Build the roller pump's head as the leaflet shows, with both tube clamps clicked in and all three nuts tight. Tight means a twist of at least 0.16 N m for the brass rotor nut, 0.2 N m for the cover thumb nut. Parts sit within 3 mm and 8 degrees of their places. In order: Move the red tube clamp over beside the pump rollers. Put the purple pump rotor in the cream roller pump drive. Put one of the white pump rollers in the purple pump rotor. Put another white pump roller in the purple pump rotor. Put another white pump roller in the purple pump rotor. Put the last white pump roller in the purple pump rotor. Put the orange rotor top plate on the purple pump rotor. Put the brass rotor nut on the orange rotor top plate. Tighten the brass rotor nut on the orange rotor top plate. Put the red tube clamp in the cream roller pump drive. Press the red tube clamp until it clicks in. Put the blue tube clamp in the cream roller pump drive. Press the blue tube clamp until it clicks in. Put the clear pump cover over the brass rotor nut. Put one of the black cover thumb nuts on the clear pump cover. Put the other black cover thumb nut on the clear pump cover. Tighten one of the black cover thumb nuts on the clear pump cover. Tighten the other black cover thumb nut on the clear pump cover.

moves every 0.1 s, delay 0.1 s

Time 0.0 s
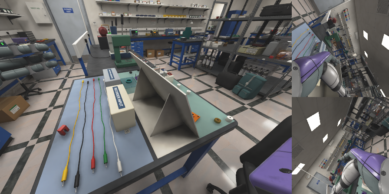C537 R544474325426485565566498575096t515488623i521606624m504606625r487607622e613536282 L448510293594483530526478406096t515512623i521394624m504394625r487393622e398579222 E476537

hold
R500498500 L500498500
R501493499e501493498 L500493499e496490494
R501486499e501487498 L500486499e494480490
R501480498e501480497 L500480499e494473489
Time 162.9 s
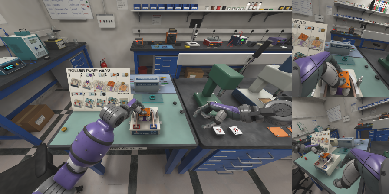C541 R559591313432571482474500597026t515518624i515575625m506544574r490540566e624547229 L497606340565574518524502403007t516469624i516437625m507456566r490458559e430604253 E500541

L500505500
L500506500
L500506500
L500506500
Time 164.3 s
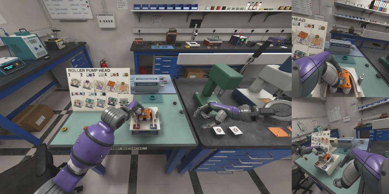C541 R559591313432571482474500597026t515518624i515575625m506544574r490540566e624547229 L497609340565574518524502403007t516469624i516437625m506455566r490458558e430605252 E500541

L500501500500495500500t500499500i500501500
L500501500t501500500i500499500
Lt500501500
Lt500502500i500498500
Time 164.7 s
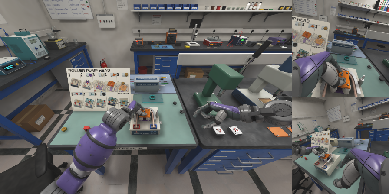C541 R559591313432571482474500597026t515518624i515575625m506544574r490540566e624547229 L497609340564574522530502405009t517469625i516436625m506455565r490457558e433606251 E500541

Lt499503500i500497500
Lt499505500i500496500
Li500498500
Lt499505500
Lt500504500
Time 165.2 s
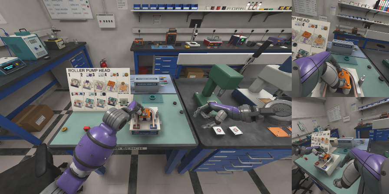C541 R559591313432571482474500597026t515518624i515575625m506544574r490540566e624547229 L497609340564574522530502405014t517473624i516433625m506455565r490458558e433606251 E500541

L500498500
L500489500
L500478500
L500473500t499500500i500499500m500501504r500501504
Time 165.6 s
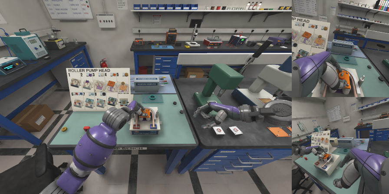C541 R559591313432571482474500597026t515518624i515575625m506544574r490540566e624547229 L497607340564574522530502405018t517476624i516433625m506455565r490458558e433605252 E500541

L500474500m500500506r500501505
L500485500m500501507r500501505
L500494500i499499500m500500505r500501504
Lm500500502r500501503
